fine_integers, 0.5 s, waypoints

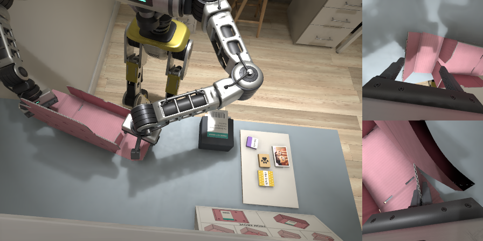R 501 -209 838, 30 45 -84, 83 -55 1, 2. L 473 131 902, -2 -21 -98, -8 -97 21, 91. Base. Camera 657 304 1586, -39 -7 -92, -30 95 5
50086,-20853,83826,-24575,-13183,-7217,222,47254,13077,90227,29266,-1128,-111,9104,0,0,0

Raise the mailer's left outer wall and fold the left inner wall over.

49877,-20710,83050,-24568,-13252,-6990,0,46986,9242,91830,25787,-1061,-345,9023,0,-1,-1
